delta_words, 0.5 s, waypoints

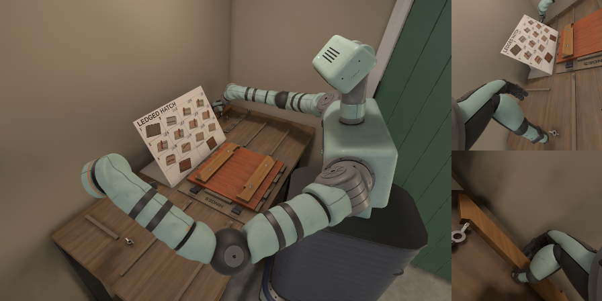R -46 700 1283, -1 100 1, -86 -1 50, 26, tips 13 15 105, 17 54 105, 3 53 104. L -245 501 445, 0 100 1, 30 1 -95, 74, tips 12 4 104, 18 -82 105, 3 -83 105. Base. Camera 713, 1 60 80, 100 -1 0

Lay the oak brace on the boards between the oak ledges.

R left 1 down 3 away 1 tipnear 1 tipright 1 close 18t500516497i500490497m500498500 L left 1 down 1 away 1 tipaway 0t500500500m500500500
